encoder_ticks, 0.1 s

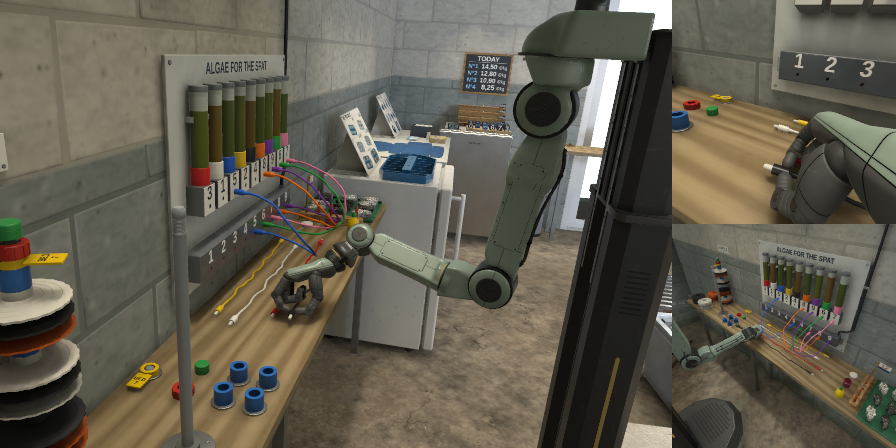R joints 14 2 101 42 -68 -15, 594 49 767, 7 52 -85, 99 9 14, 0, tips 23 44 128, 24 71 130, 8 54 76, -13 51 68. Torso joints 593. Camera 252 1183 1400, 20 -93 -31, -97 -23 5
2212,2066,3192,2523,1278,1877,0,23,44,128,24,71,130,8,54,76,-13,51,68,593

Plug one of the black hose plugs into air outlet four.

2175,2054,3242,2493,1271,1934,0,23,49,126,25,66,128,8,54,76,-13,52,67,593
